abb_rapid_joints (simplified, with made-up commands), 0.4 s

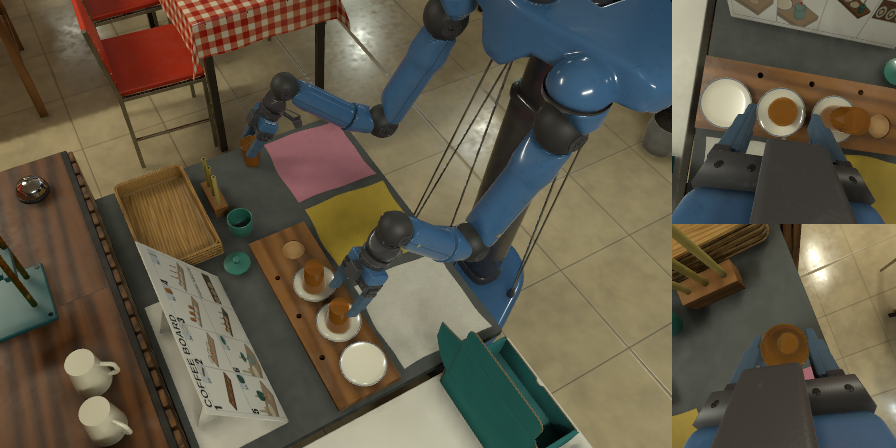R joints 20 15 111 4 -96 -6, 573 -376 873, 49 -10 -87, -21 -98 0, 60. L joints -1 18 119 -2 -106 -1, 585 217 933, 51 2 -86, 0 -100 -3, 75. Torso joints 588. Base. Camera 949 785 2130, -30 -51 -81, -88 47 3
T_ROB_R: MoveAbsJ [19.6,14.9,110.9,3.8,-96.2,-6.3], v10, fine, tool0;
T_ROB_R: g_MoveTo 59.8;
T_ROB_L: MoveAbsJ [-0.6,18.1,118.8,-1.7,-106.4,-0.9], v10, fine, tool0;
T_ROB_L: g_MoveTo 74.9;
Set_torso [587.8];
Set_base [0.0,0.0,0.0];

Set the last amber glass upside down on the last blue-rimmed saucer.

T_ROB_R: MoveAbsJ [19.9,17.0,117.4,7.6,-105.0,-3.8], v150, fine, tool0;
T_ROB_R: g_MoveTo 55.2;
T_ROB_L: MoveAbsJ [3.3,17.0,122.9,9.3,-109.6,4.3], v150, fine, tool0;
Set_base [-0.1,0.0,0.0];
